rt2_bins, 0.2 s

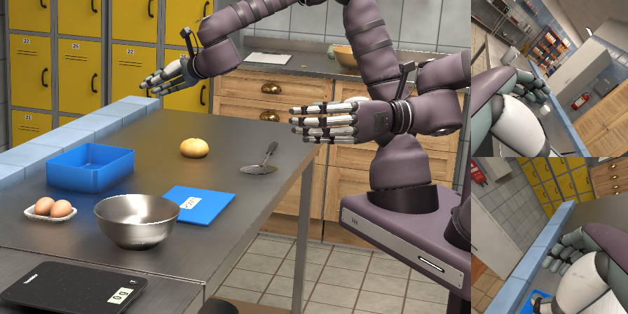R 530 -599 255, 72 -50 -48, -58 -82 -2, 40, tips 16 16 140, 21 70 140, 4 71 140, -12 73 136, -27 76 121. L 488 61 333, 65 -75 -11, -76 -64 -9, 114, tips 15 24 137, 21 -109 141, 4 -109 141, -13 -110 136, -28 -111 118. Camera 1284 1218 649, -47 -84 -28, -88 48 5

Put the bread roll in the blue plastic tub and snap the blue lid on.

0 139 105 98 138 142 117 154 128 120 129 128 133 129 128 130 129 128 128 128 128 128 128 128 128 128 128 128 128 0 128 128 128 128 128 128 128 128 128 128 128 128 128 128 128
